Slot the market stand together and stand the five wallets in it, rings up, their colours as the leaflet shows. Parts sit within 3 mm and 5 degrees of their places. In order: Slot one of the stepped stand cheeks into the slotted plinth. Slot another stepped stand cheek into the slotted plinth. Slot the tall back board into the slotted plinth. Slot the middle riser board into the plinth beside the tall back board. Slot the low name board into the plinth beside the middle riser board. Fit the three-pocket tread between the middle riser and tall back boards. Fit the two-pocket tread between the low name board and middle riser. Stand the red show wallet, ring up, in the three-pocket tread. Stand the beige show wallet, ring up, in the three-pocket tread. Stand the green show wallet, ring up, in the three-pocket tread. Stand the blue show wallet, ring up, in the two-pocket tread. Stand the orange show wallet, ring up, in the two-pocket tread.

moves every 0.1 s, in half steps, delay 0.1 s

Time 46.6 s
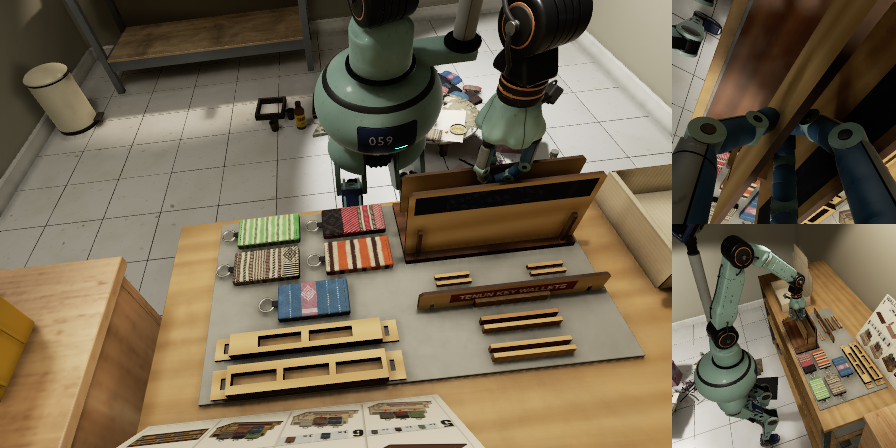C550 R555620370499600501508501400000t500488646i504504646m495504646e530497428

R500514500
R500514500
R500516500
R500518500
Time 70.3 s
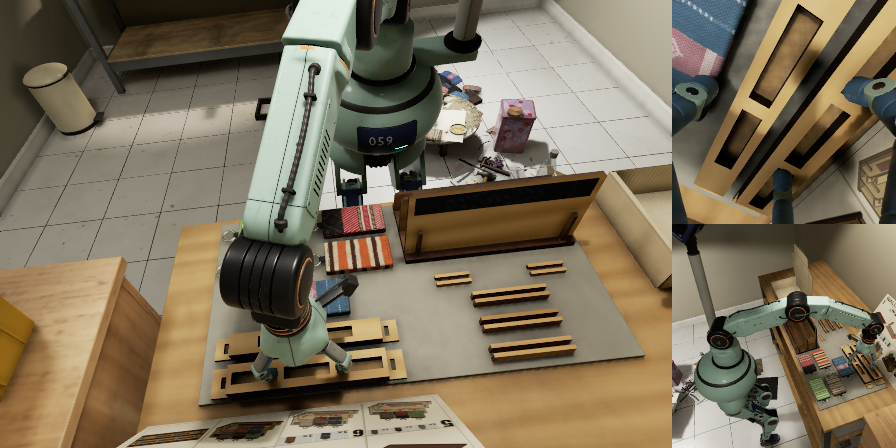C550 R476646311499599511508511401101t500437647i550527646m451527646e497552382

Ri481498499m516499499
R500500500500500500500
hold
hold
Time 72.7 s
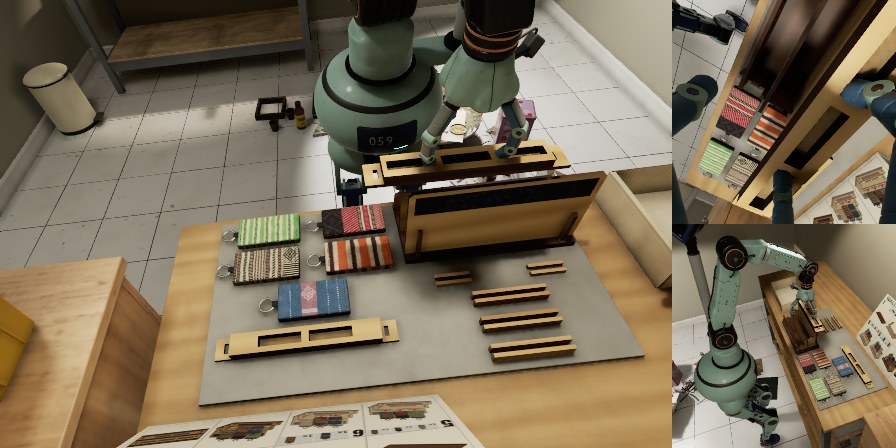C550 R540597367498599512506512401101t500437647i548527646m450527646e524494435

R562578524
R537590505
R518578496
R507550492
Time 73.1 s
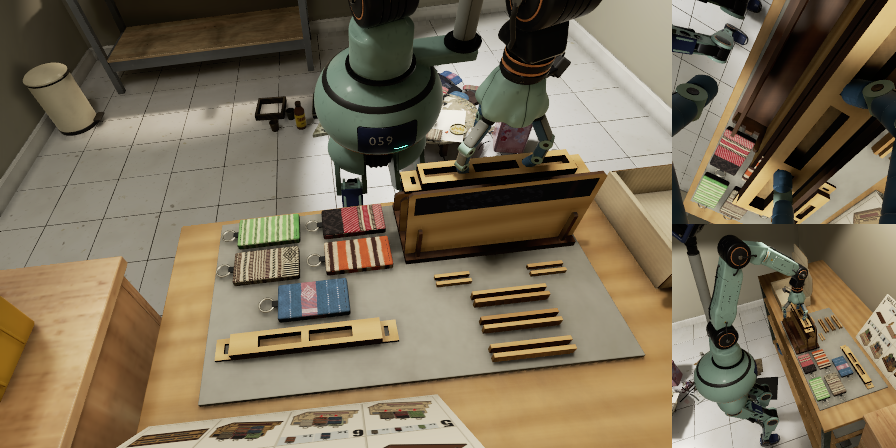C550 R553612374497599513507513401101t500437647i548527646m450527646e529496430

R502524495
R501508497500500500500
R500500500
hold
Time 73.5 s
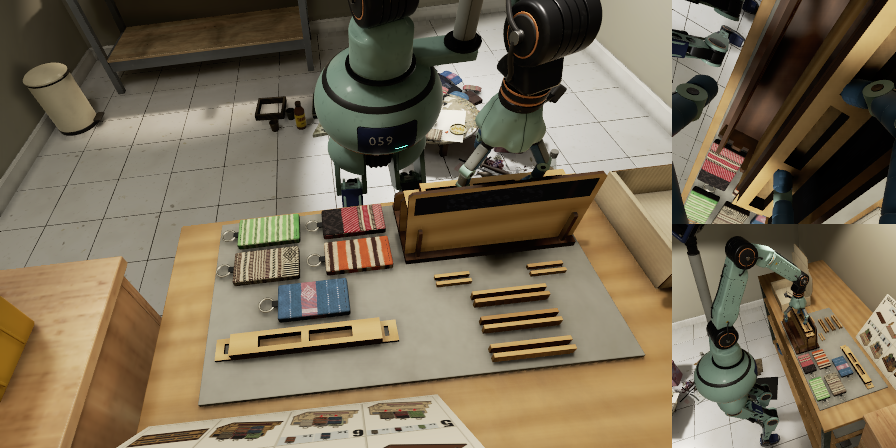C550 R554619373498599514506514401101t500437647i548527646m450527646e531499425

R500500500
R502504495497500499500
R503506492495498498500
R502508495496498500500
R501508497
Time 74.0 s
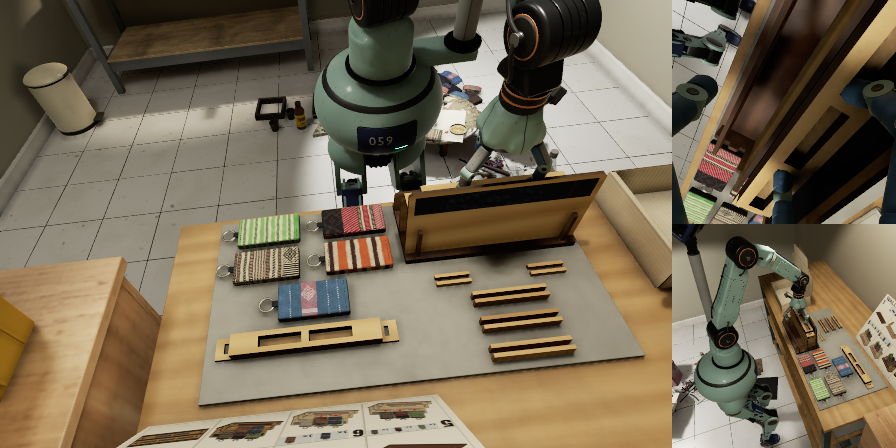C550 R555620372498599512507512401101t500437647i548527646m450527646e531499425

R500508500
R500510500
R500512500
R500510500
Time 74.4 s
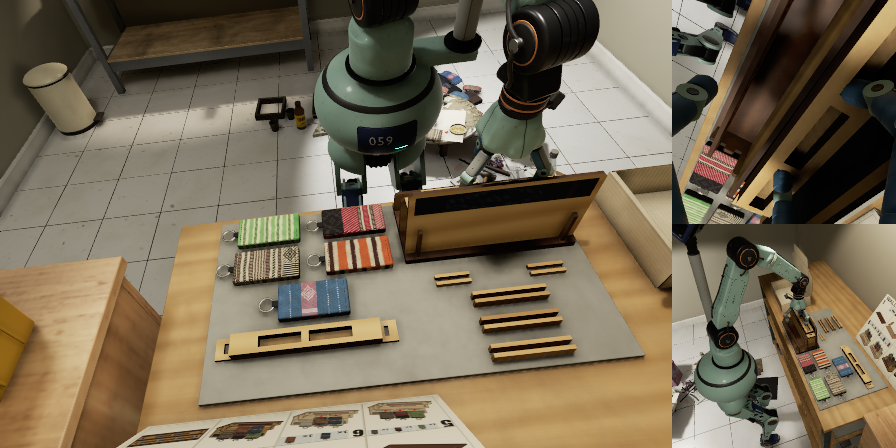C550 R555622372498599511507511401101t500437647i548527646m450527646e532500424

R500506500
R500504500
R497502499
hold
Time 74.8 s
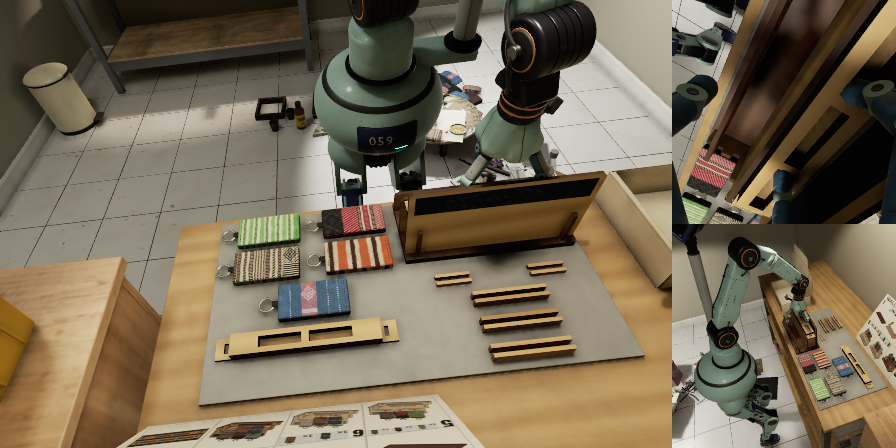C550 R555624372498599511507511401101t500437647i548527646m450527646e532501423

hold
R503500501
R504502500
hold
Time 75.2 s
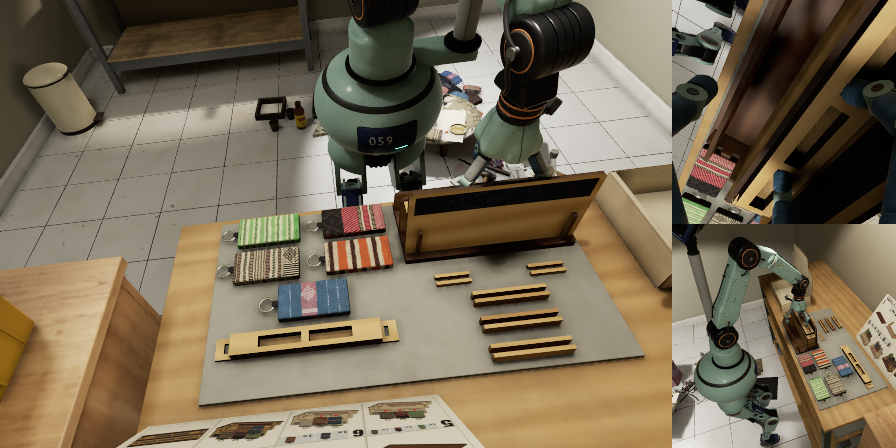C550 R555624372498599511507511401101t500437647i548527646m450527646e532501423

R500500500
R498500501
R496502500
R497504499
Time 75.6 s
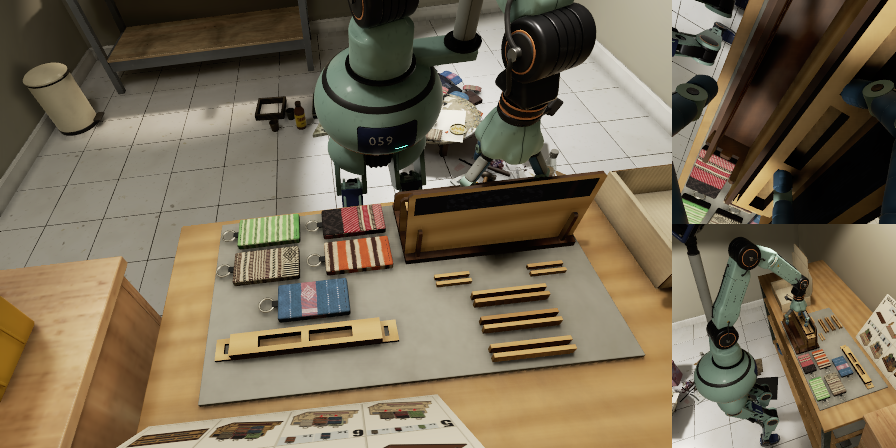C550 R555624372498599511507511401101t500437647i548527646m450527646e532501423

R500506500
R502506499
R500506500
R500506500
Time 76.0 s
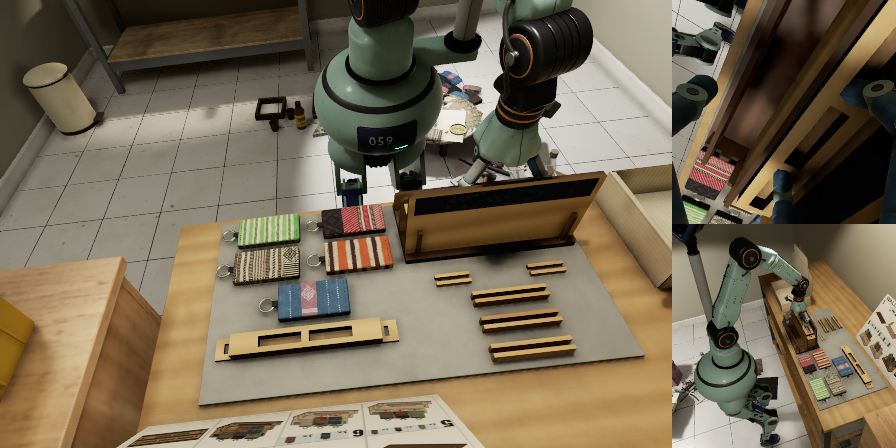C550 R555626372498599511507511401101t500437647i548527646m450527646e532501422

hold
hold
R501502502i499500500m502500500
R500502504m501500500
Rt500499500i501500500m499500500
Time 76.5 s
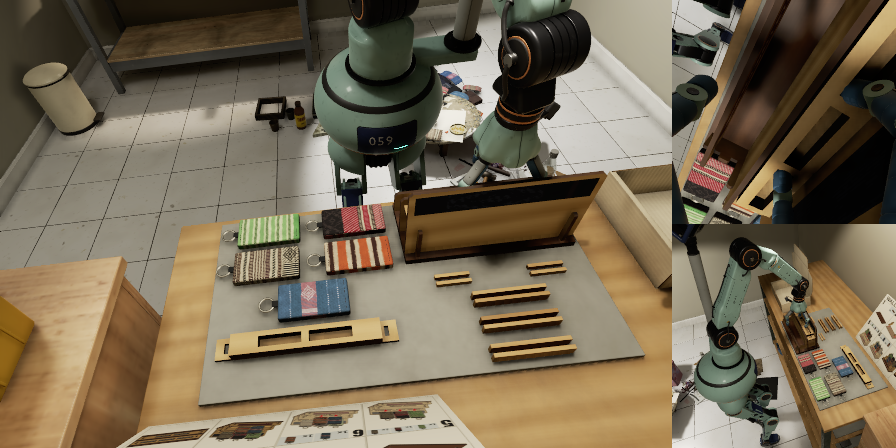C550 R555626372498599511507511401101t500437647i549527646m450527646e532501422

R500502504t500496500i502501500m498501500
R500500504t500494500i504502500m496502500
R500500504i510506500m492506500
R500500504t500498499i510506500
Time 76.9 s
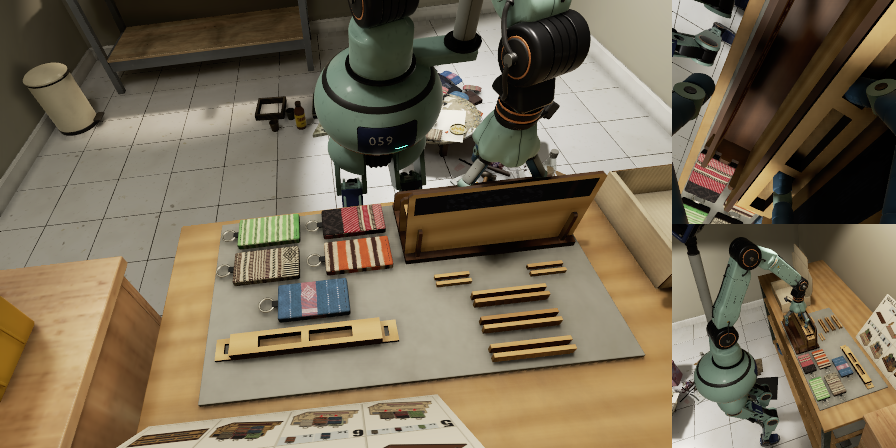C550 R555626373498599511507511401107t500434647i551529646m447529646e532501422

R500500504m496503500
Rt500501499i502502500m500501500
Rt500501500i499500500
Ri498499500
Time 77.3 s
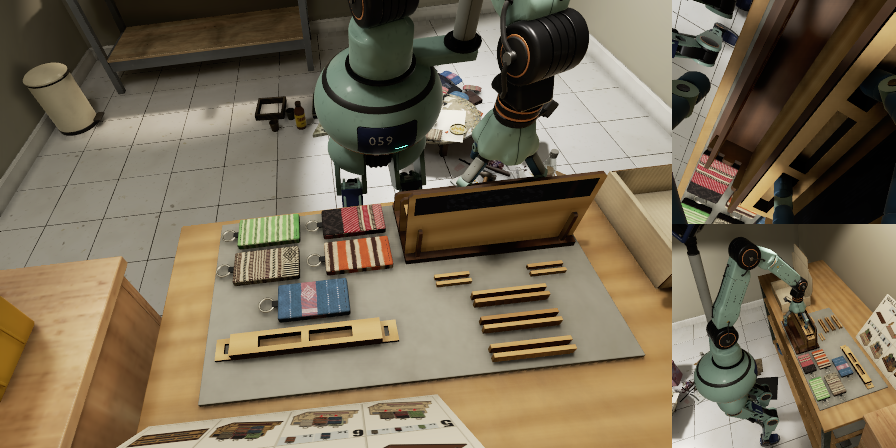C550 R555626373498599511507511401120t500433646i560534646m441533646e532501423

Ri498499501
R500496500t500498500i501501500m498501500
R500482500
R497466503t500498500i501501500
R482452517492500497500
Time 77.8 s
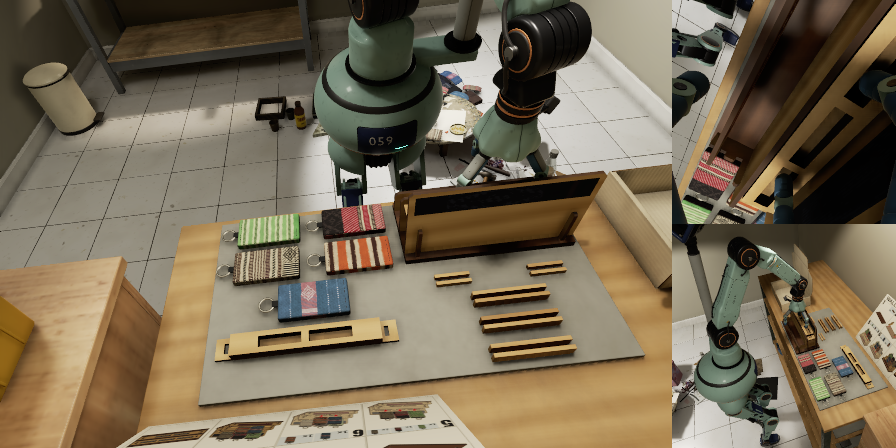C550 R555625373498599511507511401122t500431646i560534646m440534646e532500423

R460442527482500495500
R434436511473500495500
R416438486467500495500
R406452464465500496500
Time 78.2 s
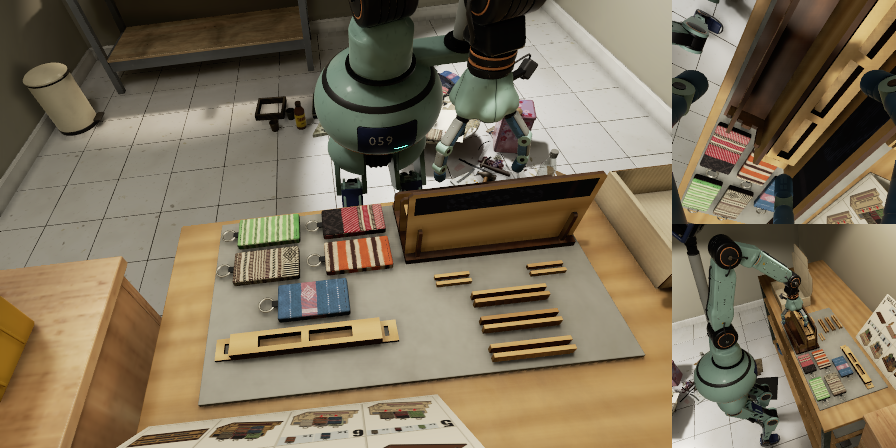C550 R544611375502600495508495400123t500431646i560535647m440534646e524492439

R405466452467500500500
R403480443469502505500
R403492437475502507500
R405506434485500509500
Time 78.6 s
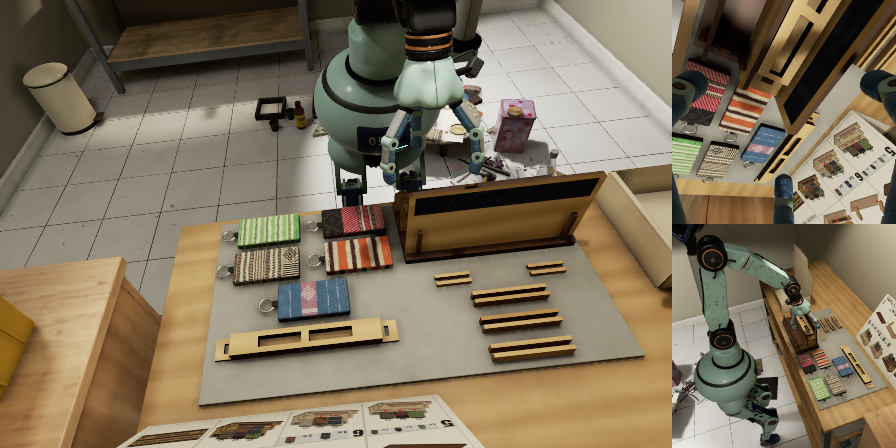C550 R523604364502596471507471404123t500431646i560535647m440534646e519489450

R409520432493502510500
R410532429502502508500
R413542430510502508500
R418552432520502506500
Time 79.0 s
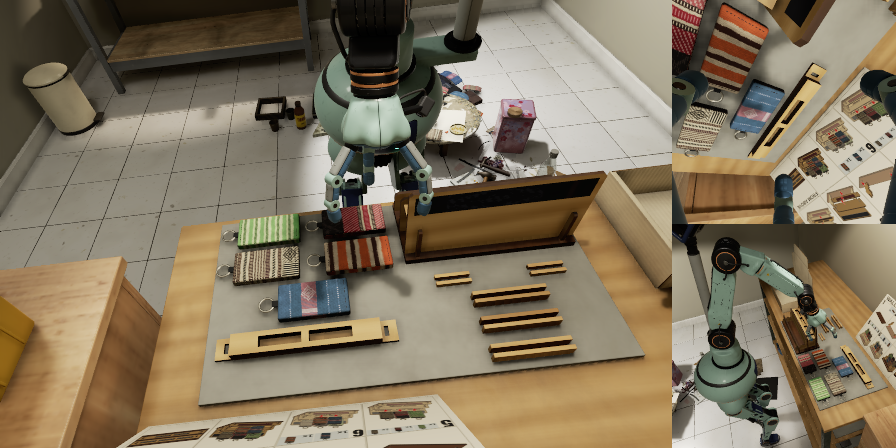C550 R503609349497595469508470405123t500431646i560535647m440534646e516492438

R423560434528500503500
R425568433532500498500
R429572438534502497500
R436576444532502498500
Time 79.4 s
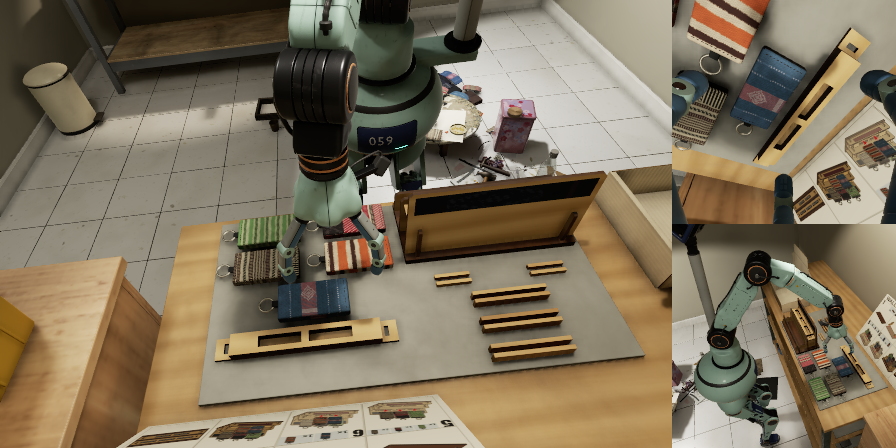C550 R486622335497600491508492401123t500431646i560535647m440534646e508506413

R446570450527500496500
R459558464521500497500
R475538479511500499500
R489518490
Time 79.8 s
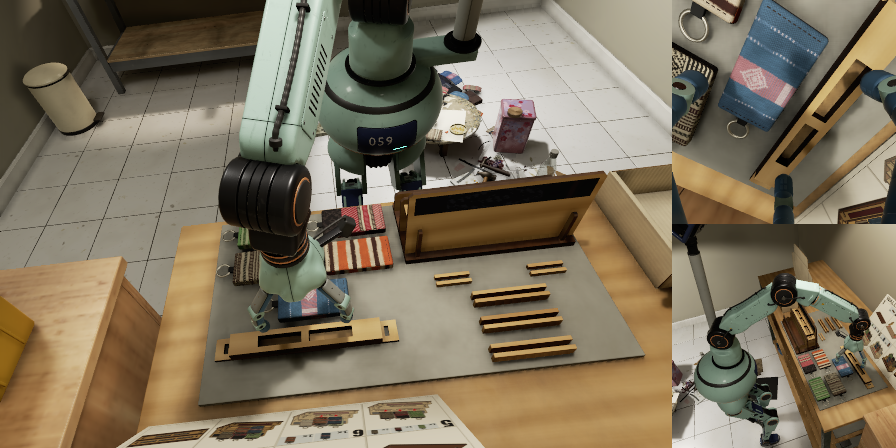C550 R476635327499599510508510401123t500431646i560535647m440534646e499529393

R498504496
hold
hold
R499514498
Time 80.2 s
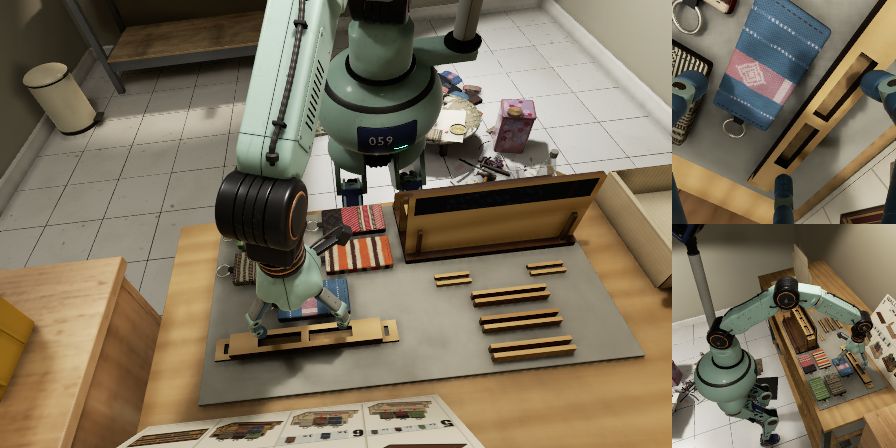C550 R475638326499599511508512401123t500431646i560535647m440534646e498533391

R499526498
R502532499
R502530499
R500526500
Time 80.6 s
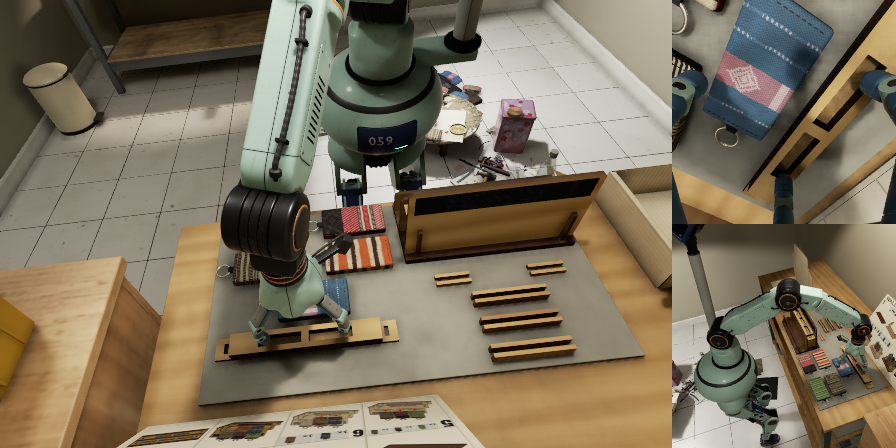C550 R475642325499599511508511401123t500431646i560535647m440534646e497535390

R500518500
R500510500
hold
hold
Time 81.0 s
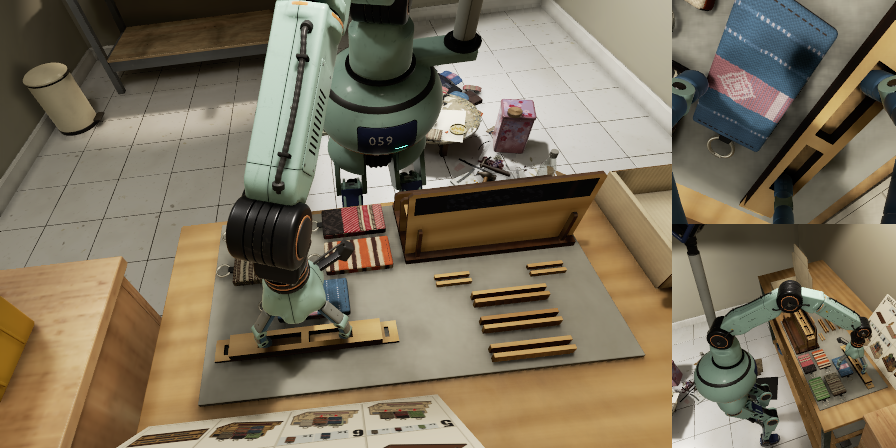C550 R475646325499599511508511401124t500430646i561535647m439535646e497537389

hold
Ri502501501m499501502
hold
Ri503502501m498502501
Ri504502500m496503500
Ri505503499m495503499
Ri505503499m495503499
Ri505503499m495503499
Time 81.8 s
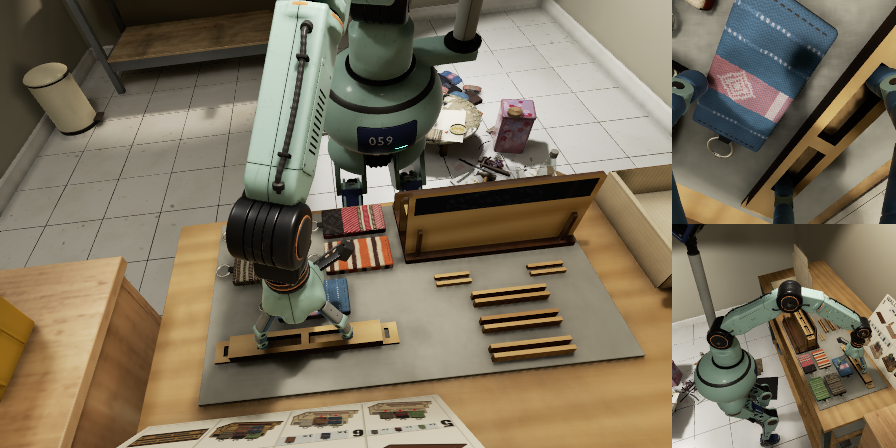C550 R475646325499599511508511401130t500430646i565537647m435537647e497537389

hold
Ri506502499m494502499
Ri509502498m491503498
Ri511502496m489503496
Ri515503494m484504494
R500498500
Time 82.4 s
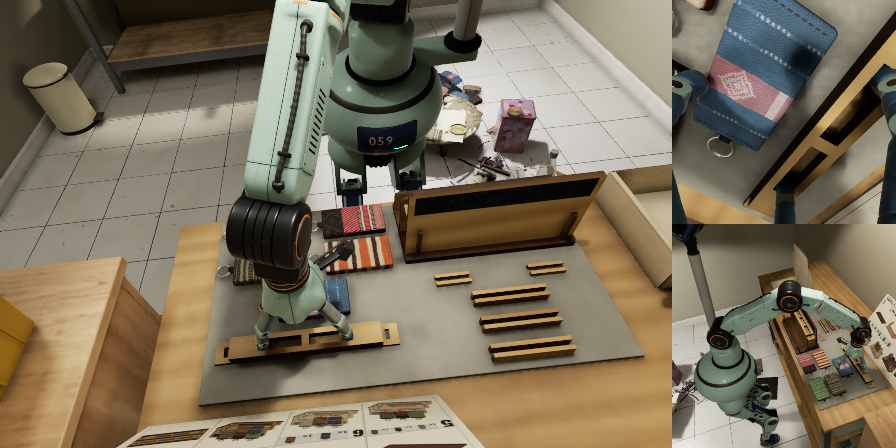C550 R475646325499599511508511401132t500430646i566539649m435539649e497537389

R500484500
R500466500i505501497m494501497
R502442508i509501495m492500495
R505422520i512501494m491499495
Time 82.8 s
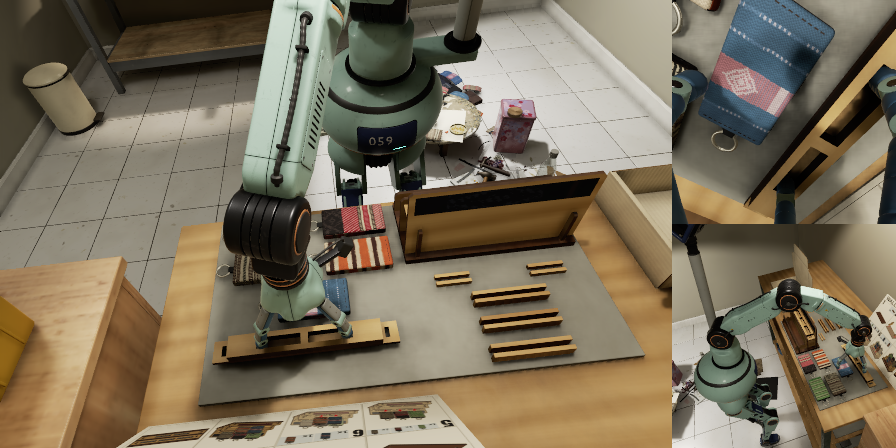C550 R475643325499599511508511401132t500430646i565539649m435540649e498535390

R512406532i516503493m489499495
R521400541i518503493m484502493
R535402548i515502494m481503493
R548412555
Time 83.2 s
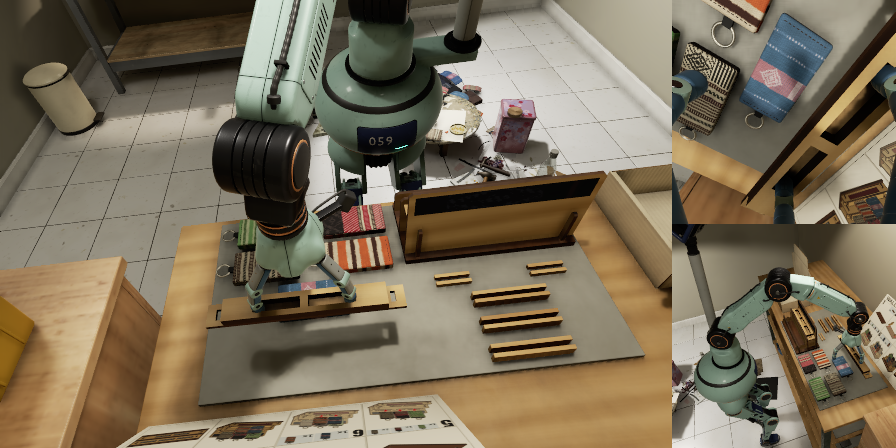C550 R477623331499599511508511401131t500430646i567539647m437537647e501521399

R558422559
R569432563
R577444566504500498500
R584454567
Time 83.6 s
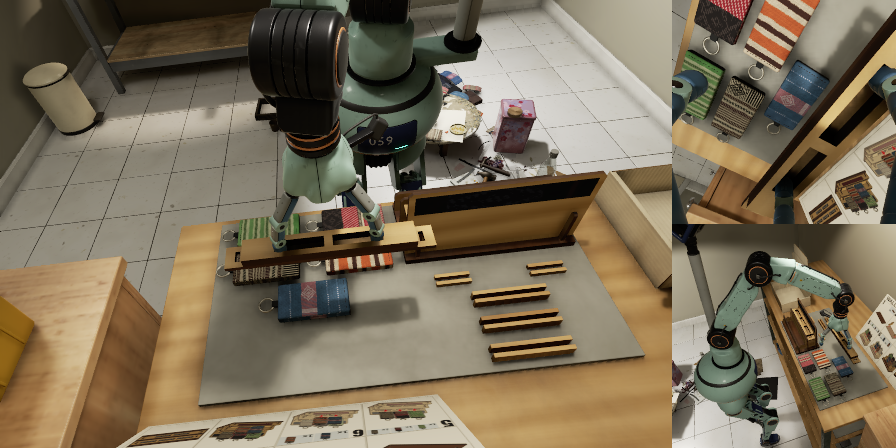C550 R489606344498599510508511401131t500430646i565538647m435538647e509505414

R588468567
R591478568
R593490567
R594500564
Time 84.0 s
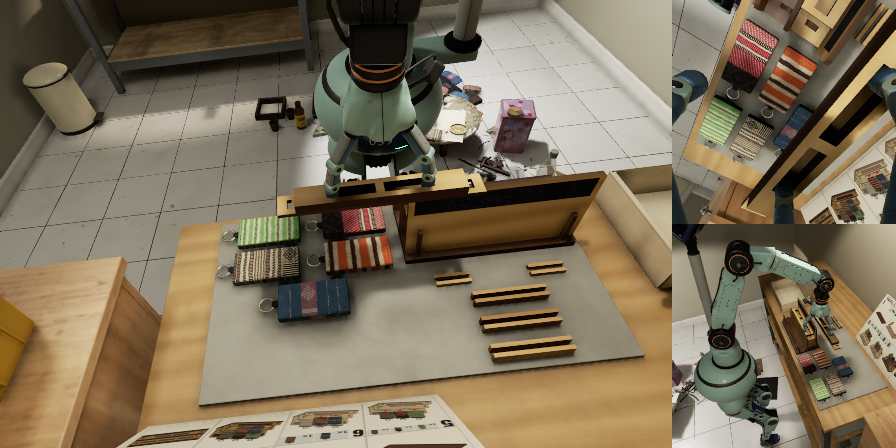C550 R509598359499599511508511401131t500430646i565538647m435538647e516496430

R598512565504500498500
R595522562
R591534559
R590546557
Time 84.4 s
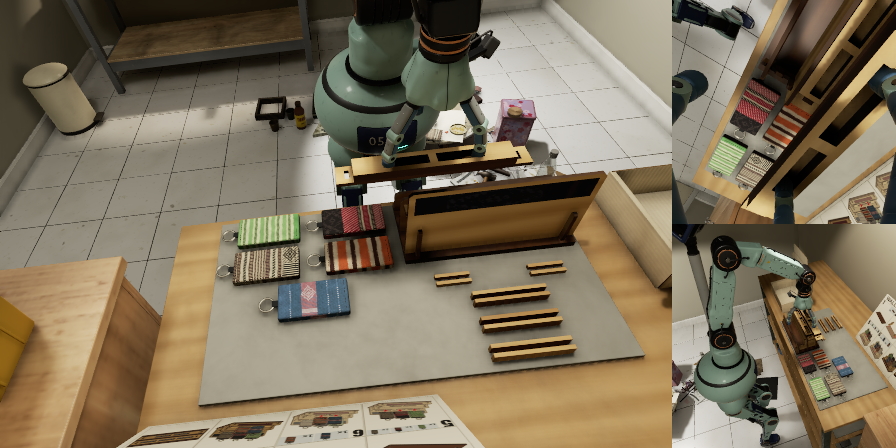C550 R529600373498599512508513401131t500430646i565538647m435538647e521492440

R584560552
R572572546502502499500
R558584535
R541586523
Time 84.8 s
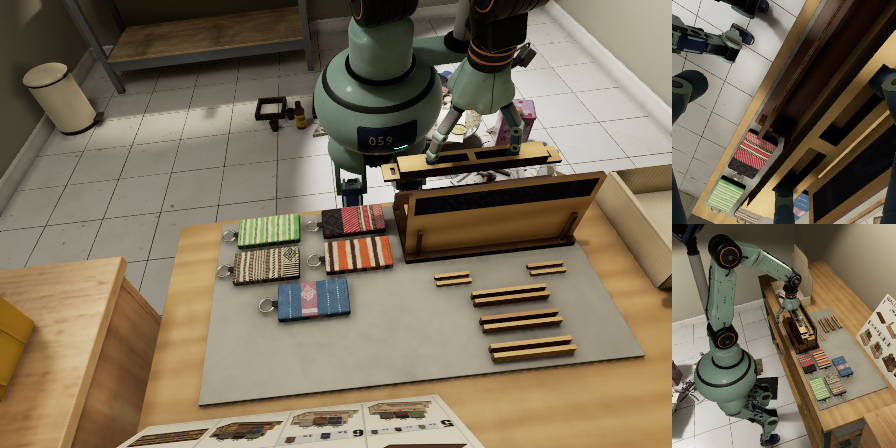C550 R547613385498599513507513401131t500430646i565538647m435538647e525493438

R524572513
R509550505
R503524501
R501508502
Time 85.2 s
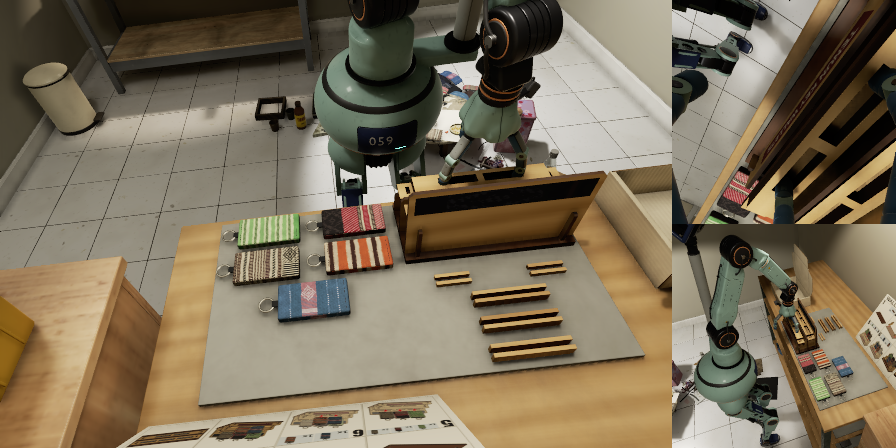C550 R553628389498599514507514401131t500430646i565538647m435538647e531497429

hold
hold
R503502497495498498500
R505506496490498498500
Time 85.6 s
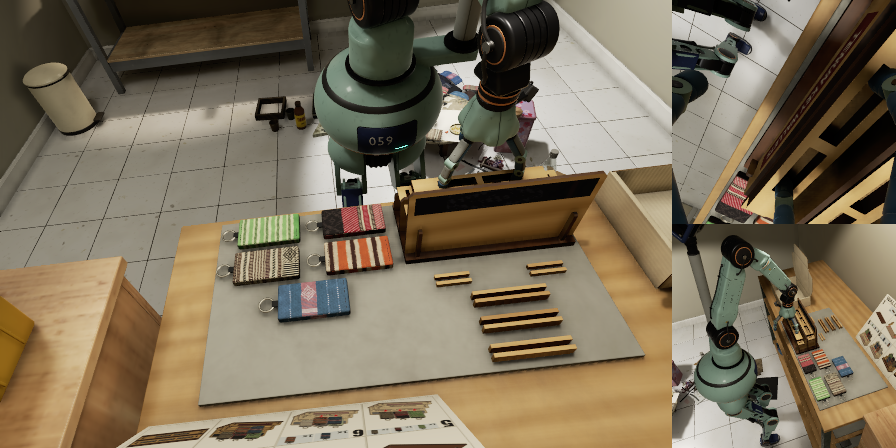C550 R553629389499599513507514401131t500430646i565538647m435538647e531497429

R503508497
R499508498
R499508498
R500510500
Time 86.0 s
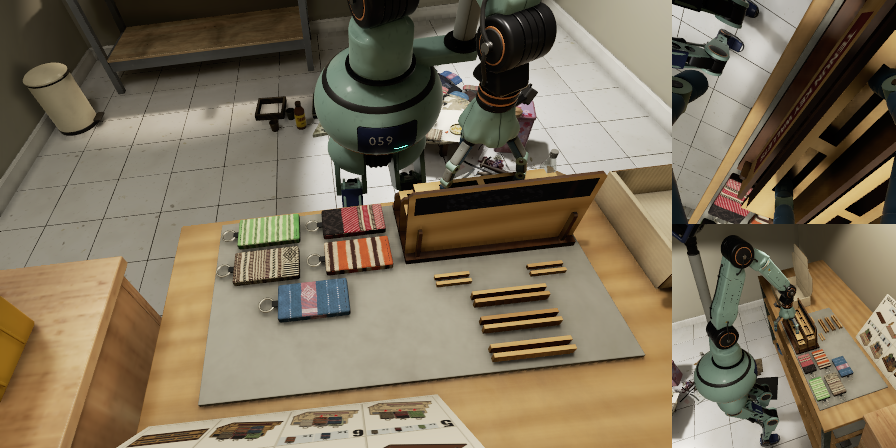C550 R554631388499600509508509401131t500430646i565538647m435538647e531498428

R500512500498500501500
R500512500
R500508500
R500504500
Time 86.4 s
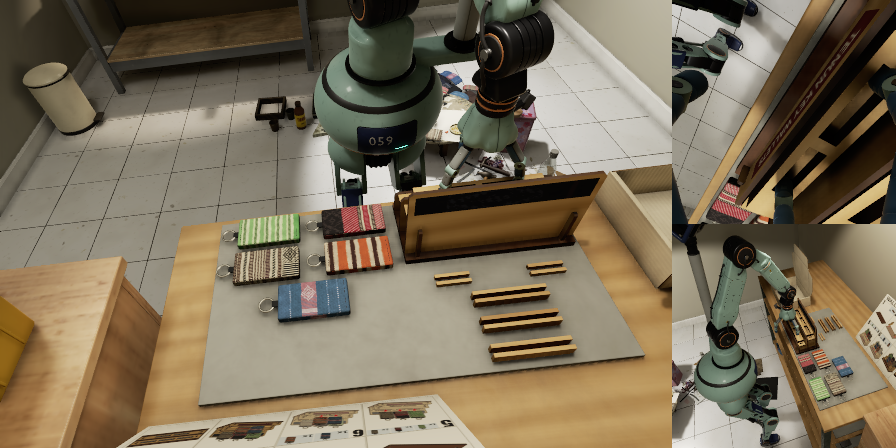C550 R554633388499600509508509401131t500430646i565538647m435538647e532499427

R498502501
R497500499
hold
R503500501
